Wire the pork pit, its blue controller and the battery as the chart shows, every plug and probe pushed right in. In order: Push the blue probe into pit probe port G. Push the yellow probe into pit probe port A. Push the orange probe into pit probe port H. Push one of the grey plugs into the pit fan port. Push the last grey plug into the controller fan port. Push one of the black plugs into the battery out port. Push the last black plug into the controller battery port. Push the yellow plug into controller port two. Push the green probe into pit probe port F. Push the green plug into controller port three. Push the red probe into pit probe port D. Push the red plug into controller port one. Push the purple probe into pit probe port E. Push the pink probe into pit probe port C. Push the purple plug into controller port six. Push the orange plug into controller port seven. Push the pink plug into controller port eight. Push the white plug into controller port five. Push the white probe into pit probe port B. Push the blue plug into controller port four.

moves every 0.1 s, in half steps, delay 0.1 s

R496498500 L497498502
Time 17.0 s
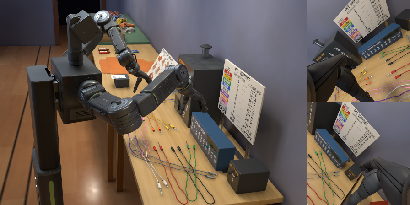C525 R548651556500600500590500543081t513490603i518589604m503590605r489590602l476588586e483624487 L497669650500600500410500457081t513510603i518411604m503410605r489410602l476412586e439595699

Lm500501500
Li498500500m500516499r500509501l500502501
Li497500500m500537488r500536496l502520506
L497500499i496500500m501546468r502553473l505545497
Li497500500m502534464r502543457l506551473
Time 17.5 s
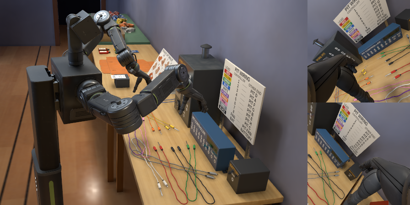C525 R548651556500600500590500543081t513490603i518589604m503590605r489590602l476588586e483624487 L497669650500600500410500457068t513510603i515411604m504449591r489448595l479436591e439595700

Lm501515474r502519463l503531461
Lm501504489l501509472
Lm500501495l500499487
Lm500500496r500499496l501499495
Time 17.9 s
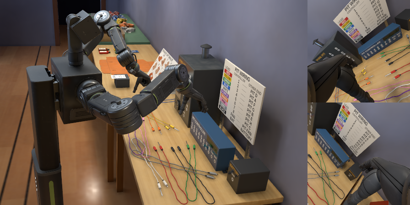C525 R548651556500600500590500543081t513490603i518589604m503590605r489590602l476588586e483624487 L497669649500600500410500457061t513511603i513411604m505464565r491467559l482467553e439595699

Rm500499500 Ll501500497
Ri498500500m500484499r500491501l500498501 Lr500500498
Ri496500500m500463488r500464495l502480506 Lr500500499
Ri496500500m501454468r502447472l505455497
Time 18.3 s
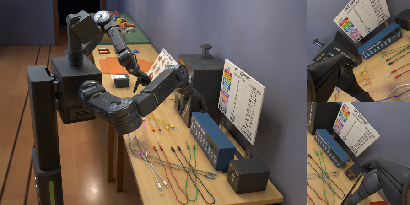C525 R548651556500600500590500543077t513490603i516589604m503570603r489575603l477581589e483624487 L497669650500600500410500457061t513511603i513411604m505464562r492467556l482467550e439595699

Ri497500500m502466464r502458456l506449473
Rm501485474r502482464l503469461
Rm501496489l502491469
Rm500499494l500500489
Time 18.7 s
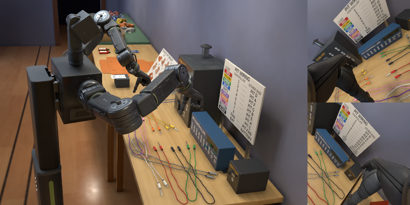C525 R548651556500600500590500543061t513489603i513589604m505537566r491533560l482532554e483624487 L497669650500600500410500457061t513511603i513411604m505464562r492467556l482467550e439595699

Rr500500496l501500496
Rr500500498 L495494508497500502500
Rr500500498 L492484517492498507500
L483480541485498514500
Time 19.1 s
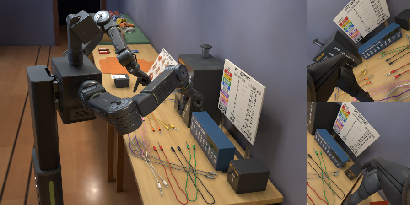C525 R548651556500600500590500543061t513489603i513589604m505536563r492533557l482532551e483624487 L496669650499600499410498457061t513511603i513411604m505464562r492467556l482467550e438595701

L473484568477496521500
Rl500501500 L467500595475498524500t500494501i500505501
L465522612477500523500t500491500i500511498e407566578
L467544619481502519500t500489495i500513493e411574568
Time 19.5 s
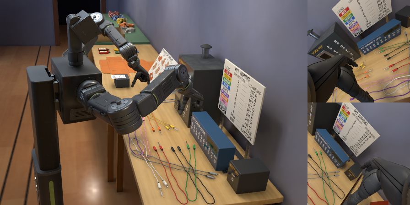C525 R548651556500600500590500543061t513489603i513589604m505536563r492533556l482533550e483624487 L492668663487598486412482457052t513505604i513418605m505464562r492467556l482467550e424603712

L467558619486504516500t500487488i500513486e418576557
L469568615491508512500t500489487i500510489
L470574612495510510500t500489491i500510494e432588542
L472578613498512508500t501489496i501510499e438586533
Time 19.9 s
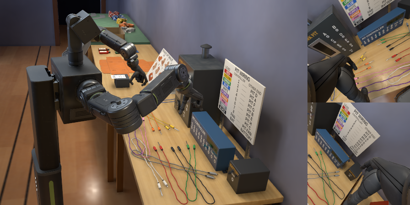C525 R548651557500600500590500543061t513489603i513589604m505536563r492533556l482533550e484625487 L487678682478595479412472462028t513490591i513434591m505464562r492467556l482467550e411616721

L474580612500512507500i501505500e446586526
L476582611503514505500t501497500i501505500
L477584608504514502500i500503500
L477584605505516501500e465558507
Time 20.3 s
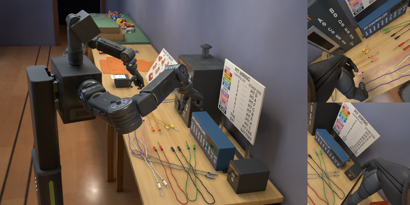C525 R548651557500600500590500543061t513489603i513589604m505536563r492533556l482533550e484625487 L483692700473594481410468469018t514483591i514441591m505464562r492467556l482467550e403629725

L479584604507516500500t500498500e473550505
L482586605509518499500i500502499e483540503
L483588604511520495500t500492498i501508497m500500498r500499498l500500498
L485588603513522494500t500499500i500501500m501500500r500499500l500499500
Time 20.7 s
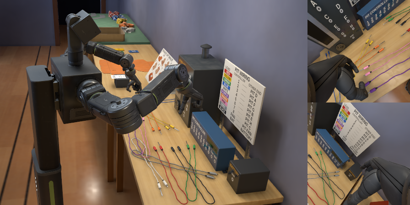C525 R548651557500600500590500543061t513489603i513589604m505536563r492533556l482533550e484625487 L480706718471595487408469477013t514480590i515445590m505464562r492466555l482467550e399636725

L489588601515524491500t500494498i500504499m500500499r500500499l500500499
L491590597517526490500t500501501i499496502m500500501r500500501l500500501
L494592595519530486500
L497590588520532483500
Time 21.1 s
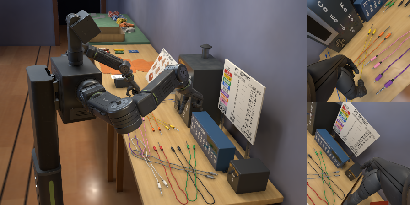C525 R548651557500600500590500543061t513489603i513589604m505536563r492533556l482533550e484625487 L478721735475597499404475489011t514477590i514444591m505464562r492466555l482467550e400641726

L502586581519536481500
L506576564516538481500
L509566549514536480500
L511550533511530484500
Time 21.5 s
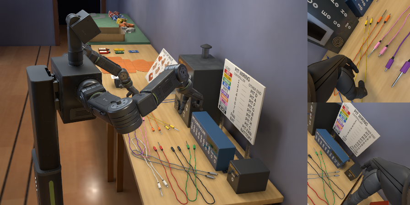C525 R548651557500600500590500543061t513489603i513589604m505536563r492533556l482533550e484625487 L479735747485598511402484508013t514478591i514443592m505464562r492466555l482467550e404647725

L508534521508522486500
L506518510505514492500
L502508503
hold
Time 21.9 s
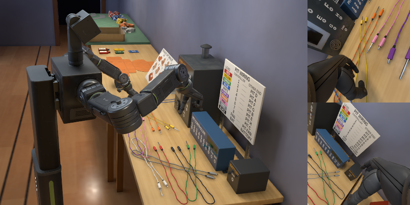C525 R548651557500600500590500543061t513489603i513589604m505536563r492533556l482533550e484625487 L480740750492598516402489517013t514478591i514443592m505464562r492466555l482467550e406652725

hold
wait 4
L498496497
hold
hold
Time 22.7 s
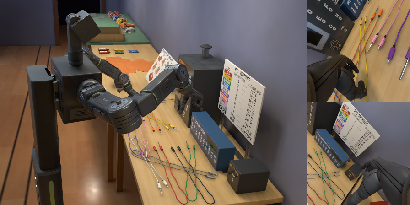C525 R548651557500600500590500543061t513489603i513589604m505536563r492533556l482533550e484624487 L481740750492598516402489517013t514478591i514443592m505464562r492466555l482467550e405651725

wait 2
R499494498 L499492498
R499480498e500478500 L499478498e503482501
R497462499e500460500 L499462498e503464501
R496450498e500450500 L497452499e504450500
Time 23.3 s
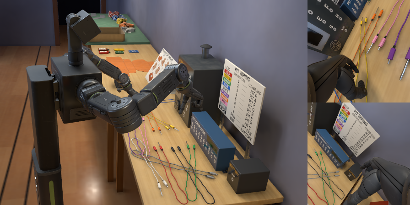C525 R548649557500600500590500543061t513489603i513589604m505536563r492533556l482533550e484622487 L481738750492598516402489517013t514478591i514443592m505464562r492466555l482467550e405649725

R496454498e500452500 L497454499e504454500
R496468498 L497466499e502466499
L499482498
hold
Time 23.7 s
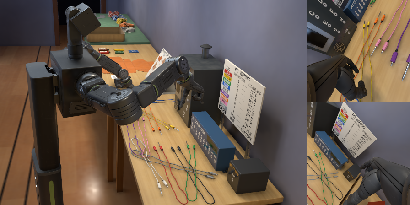C525 R548642557500600500590500543061t513489603i513589604m505536563r492533556l482533550e484616487 L480731750492598516402489517013t514478591i514443592m505464562r492466555l482467550e406643725

R499498498
hold
hold
hold
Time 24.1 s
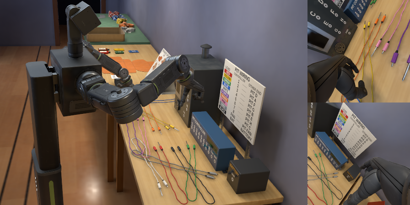C525 R548642557500600500590500543061t513489603i513589604m505536563r492533556l482533550e484615487 L481731750492598516402489517013t514478591i514443592m505464562r492466555l482467550e406642725

B501501500
B505504498
B513508495
B521514492
B529520489
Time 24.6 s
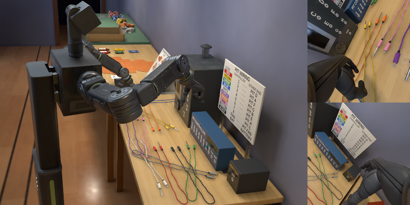C525 R549642558500600500591500542061t513489603i513589604m505536563r492533556l482533550e485615491 L484730752493598516402490518013t514478591i514443592m505464562r492466555l482467550e410643730

B537525486
B544528484
B549532482
B553535480
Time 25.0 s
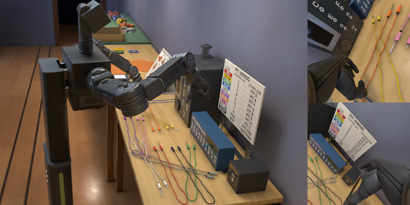C525 R558642570500600500593500538061t513489603i513589604m505536563r492533556l482533550e492615505 L501731766493598516403490522013t514478591i514443592m505464562r492466555l482467550e428643748

B556537479
B558538479
B560538478
B560538478
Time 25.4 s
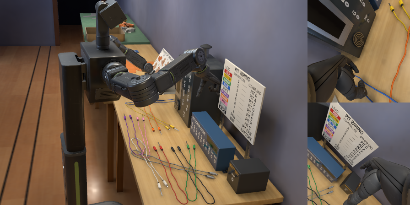C525 R571642585500600500595500532061t513489603i513589604m505536563r492533556l482533550e501615525 L526731784494598517405489528013t514478591i514443592m505464562r492466555l482467550e453643771

B558538478
B554536480
B550533481
B545530483
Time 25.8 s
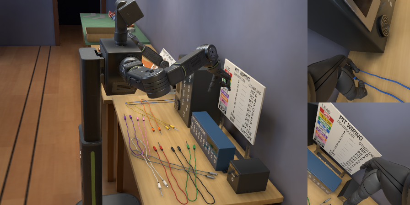C525 R586642599500600500596500526061t513489603i513589604m505536563r492533556l482533550e512616543 L553731801495598517407489534013t514478591i514443592m505464562r492466555l482467550e478642791

B539526485
B532521488
B525516491
B517511494
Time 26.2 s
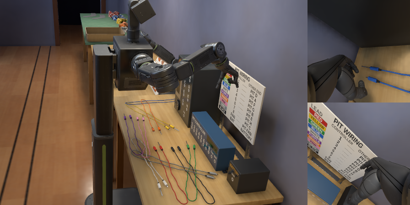C525 R596642608500600500597500522061t513489603i513589604m505536563r492533556l482533550e519616554 L572731811496598517408489538013t514478591i514443592m505464562r492466555l482467550e494642803

B508506497
hold
hold
hold
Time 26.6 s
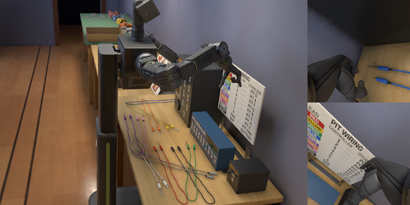C525 R598642610500600500598500522061t513489603i513589604m505536563r492533556l482533550e520616555 L575731813496598517408490539013t514478591i514443592m505464562r492466555l482467550e496642805

hold
hold
hold
hold
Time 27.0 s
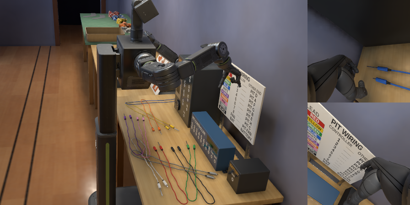C525 R598642609500600500598500521061t513489603i513589604m505536563r492533556l482533550e520615555 L575731812496598517408489539013t514478591i514443592m505464562r492466555l482467550e496643805

hold
hold
hold
hold
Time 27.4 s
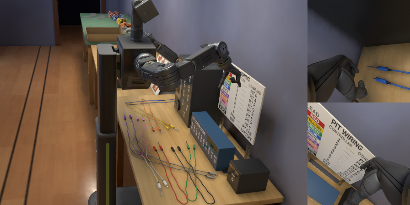C525 R598642609500600500598500522061t513489603i513589604m505536563r492533556l482533550e520615555 L575730812496598517408489539013t514478591i514443592m505464562r492466555l482467550e496642805

L503504498501504497500
L508510498501508495500
L516520495502518492500
L524530493503524486500
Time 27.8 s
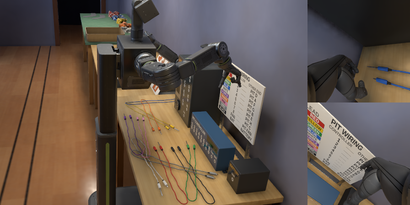C525 R598642609500600500598500521061t513489603i513589604m505536563r492533556l482533550e520615555 L576732812498598518409491541013t514478591i514443592m505464562r492466555l482467550e497644804

L525542492504530484500
L523546491506532480500
L515542493506528482500
L507532496506520487500
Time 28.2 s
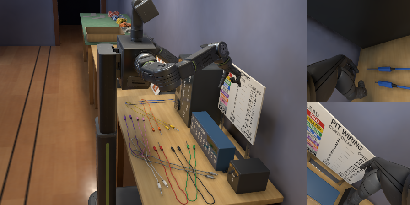C525 R598642609500600500598500522061t513489603i513589604m505536563r492533556l482533550e520615555 L581738811510598519417497556013t514478591i514443592m505464562r492466555l482467550e500653801

hold
L499508498502504496500
L499500498501502497500
hold
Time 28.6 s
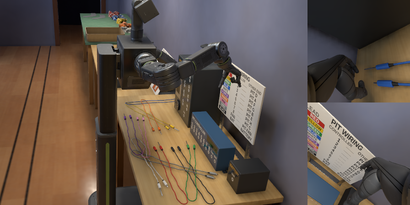C525 R598642609500600500598500522061t513489603i513589604m505536563r492533556l482533550e520615555 L582741811515597520421500561013t514478591i514443592m505464562r492466555l482467550e500656800

hold
hold
L487504489
L472510477502502499500
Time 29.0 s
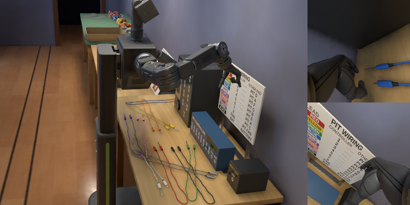C525 R598642609500600500598500521061t513489603i513589604m505536563r492533556l482533550e520615555 L581742810516597520421500561013t514478591i514443592m505464562r492466555l482467550e499656801

L453520461502506499500
L441526449500508500500
L442530451500508500500
L453530458500506500500
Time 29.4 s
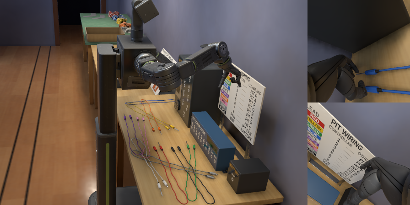C525 R598642609500600500598500522061t513489603i513589604m505536563r492533556l482533550e520615555 L573746803517596521423500564013t514478591i514443592m505464562r492466555l482467550e493656802

L472530473
L486528488
L497522499
L505516504
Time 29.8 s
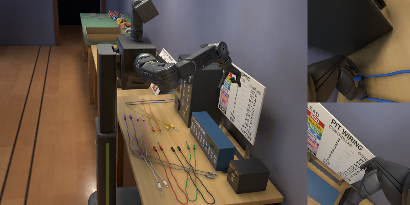C525 R598642609500600500598500521061t513489603i513589604m505536563r492533556l482533550e520615555 L570750800517596520424500565013t514478591i514443592m505464562r492466555l482467550e492658802

L509508506e515510493
L507504508e513506494
Le512504497
L503504505t500501500i500498501
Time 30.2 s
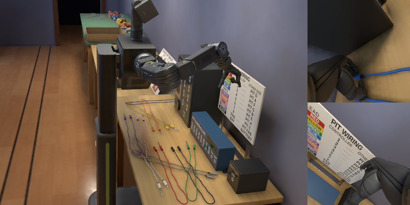C525 R598642609500600500598500522061t513489603i513589604m505536563r492533556l482533550e520615555 L571751801517596520424500565012t514478590i514444591m505464562r492466555l482467550e493659801

hold
hold
Li499497502
hold
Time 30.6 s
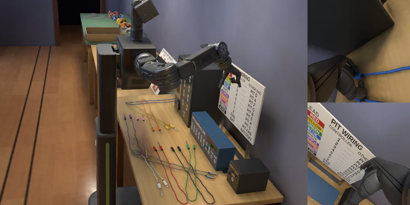C525 R598642609500600500598500521061t513489603i513589604m505536563r492533556l482533550e520615555 L571751801517596520424500565012t514479590i515444590m505464562r492466555l482467550e494659801

Lt500496501i500503502
L501500502
Li500504501
L498500501t500497500i500504501
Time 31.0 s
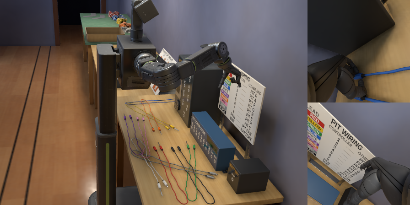C525 R598642609500600500598500521061t513489603i513589604m505536563r492533556l482533550e520615555 L572751801517596520424500565008t514475591i515446591m505464562r492466555l482467550e494659801

Li500505501
Lt500498500
Lt500501499i500501499
Lt501498498i501503498m500500498r500500498l500500498
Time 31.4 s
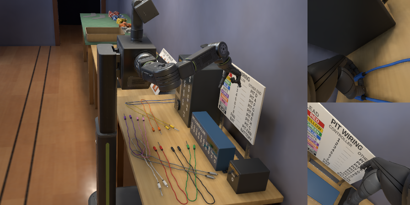C525 R598642609500600500598500521061t513489603i513589604m505536563r492533556l482533550e520615555 L572751801517596520424500565005t514474591i515449592m505464562r492466555l482467550e494659801

Lt501497498m500500497l501500498
Lt501495498i501504498r500500497
Lt500496499i500504499m500500497l501500498
Lt500497499r500500498
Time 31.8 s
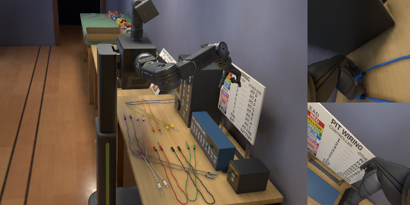C525 R598642609500600500598500522061t513489603i513589604m505536563r492533556l482533550e520615555 L572751801517596520424500565003t515473589i515450591m505464559r492466553l483467548e494659801

Lt500499500i500502500m500500497r500500498l500500498
Lr500500498
Lr500499499l500499499
Lm500499500
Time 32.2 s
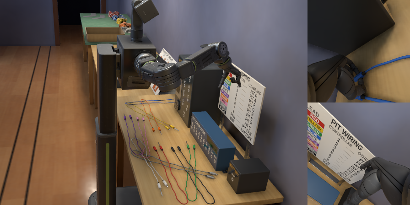C525 R598642609500600500598500522061t513489603i513589604m505536563r492533556l482533550e520615555 L572751801517596520424500565004t515473590i515450591m505464556r492466551l482466546e494659801

Lt500497499m500500501
L498492501501500497500t500495498i501505498r500499499
L494484501501500495500t500493497i501506497m500500499r500499498l500500499
L485472502505498490500m500500498l500500498
L472464500508496486500t500493498i501507497m500500498r500500498
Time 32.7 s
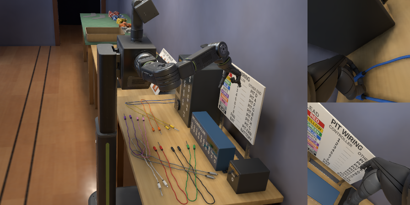C525 R598642609500600500598500522061t513489603i513589604m505536563r492533556l482533550e520615555 L571750802518596521424501565003t515472589i515451591m505463556r492465549l482466545e491657802

L456464496507496484500m500499498r499499498l500499499
L439468492507496484500t501493498i502508496l500499499
L421476482509500488500t501491496i502510494
L406482473511504491500t501490495i502511493m500500499
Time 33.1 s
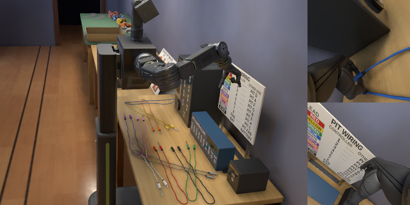C525 R598642609500600500598500522061t513489603i513589604m505536563r492533556l482533550e520615555 L564744801526593525423504563003t515472590i516451591m505462554r491464547l482465543e481652805

L396488456510508497500t501488494i502513492
L388492442507508500500t502487493i503514491
L390494427503506505500t502485493i503515490
L394498414500502507500
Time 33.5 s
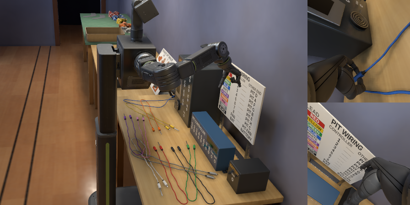C525 R598642609500600500598500522061t513489603i513589604m505536563r492533556l482533550e520615555 L547742794529591530425502566002t515471589i516452591m505463553r491464547l482465543e469646806

L403504402495502510500t502486493
L413510396489502513500
L429520403486504516500
L445528414485506514500
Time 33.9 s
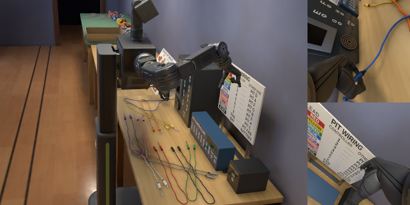C525 R598642609500600500598500521061t513489603i513589604m505536563r492533556l482533550e520615555 L532743778524593527425500567001t515471589i515452591m505463553r491464547l482465543e466643806

L464536440487506513500e499534494
L478536464491506508500t501488495i503513492e501532495
L490530483t500493498i502509495r500500499e501528495
L496520493497502502500t500495499i502507496e501516497
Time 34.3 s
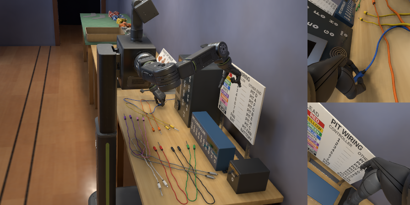C525 R598642609500600500598500521061t513489603i513589604m505536563r492533556l482533550e520615555 L526749768519596520428500569001t515471589i515451591m505463553r491464547l482465543e467648805

hold
hold
Lt500494497
hold
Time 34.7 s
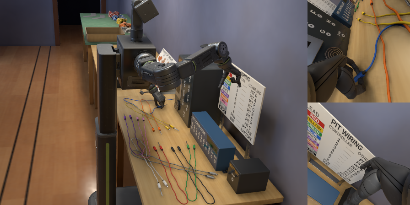C525 R598642609500600500598500521061t513489603i513589604m505536563r492533556l482533550e520615555 L526751768518597519428500569002t515472591i517451592m505463553r491464547l482465543e467649805

hold
hold
L498500501
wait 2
L498500501
hold
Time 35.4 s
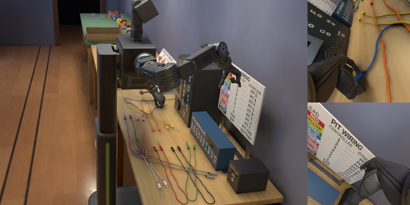C525 R598642609500600500598500522061t513489603i513589604m505536563r492533556l482533550e520615555 L526751768518597519428500569003t515472590i517452591m505463553r491464547l482465543e467649805

hold
Lt500497499i500504498
Lt500499500i500500501
Lt500501500i500499500
Lt500501500i500498500
Lt500502500i500497500
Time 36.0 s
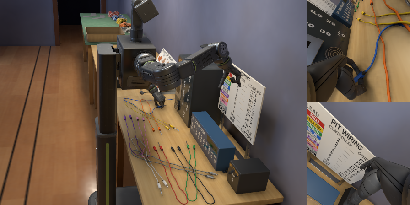C525 R598642609500600500598500522061t513489603i513589604m505536563r492533556l482533550e520615555 L526751768518597519428500569005t515474591i517451591m505463553r491464547l482465543e467649805

Lt500503500i500497500
hold
Li500498500
Lt499504500i499493501m500501502r500500501l500500501
